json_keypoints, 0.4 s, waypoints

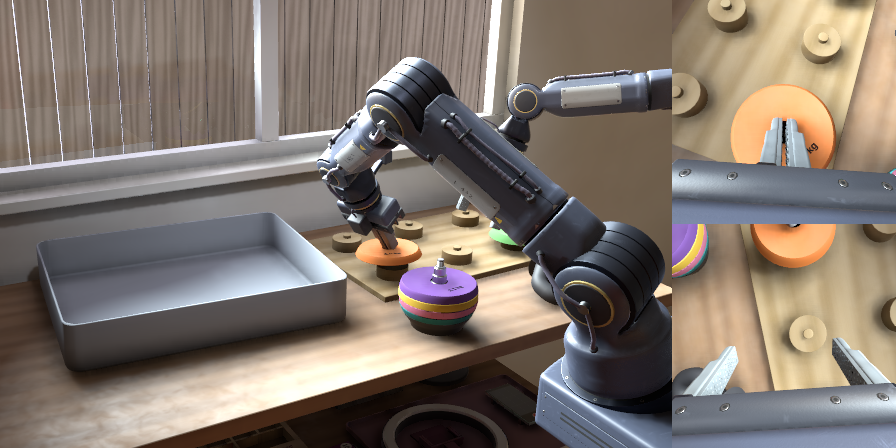R 559 3 119, 3 38 -93, 100 -8 0, 104. L 599 180 76, 18 -56 -81, -95 -31 0, 4. Base. Camera -602 972 629, 82 -46 -34, -49 -87 2
{"right": {"points": [555.5, -41.8, 229.7, 497.3, 8.3, 118.7, 620.6, -1.9, 118.4]}, "left": {"points": [577.9, 246.8, 173.4, 588.2, 176.0, 76.3, 610.8, 183.4, 76.2]}, "base": [0.0, 0.0, 0.000]}

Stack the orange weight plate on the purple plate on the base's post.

{"right": {"points": [555.2, -42.1, 229.8, 497.1, 8.1, 118.7, 620.4, -2.1, 118.5]}, "left": {"points": [571.2, 247.2, 171.9, 566.7, 172.0, 74.8, 616.4, 187.2, 74.7]}, "base": [0.2, 0.1, 0.000]}
